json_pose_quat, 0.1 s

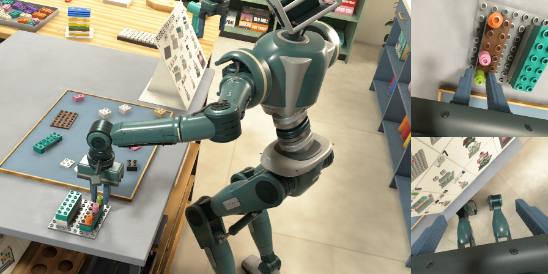R 411 -67 249, 0 0 -100, 0 -100 0, 110. L 109 691 51, 1 0 -100, 86 52 0, 22. Base. Camera -687 1328 979, 49 -66 -57, -74 -66 13
{"right": {"position": [0.411, -0.067, 0.249], "rotation": [0.000, -1.000, 0.000, 0.000], "gripper": 0.110}, "left": {"position": [0.109, 0.691, 0.051], "rotation": [0.003, 0.492, 0.871, 0.000], "gripper": 0.022}, "base": [0.000, 0.000, 0.000]}

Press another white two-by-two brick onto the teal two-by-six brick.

{"left": {"position": [0.110, 0.690, 0.067], "rotation": [0.003, 0.493, 0.870, 0.000]}}
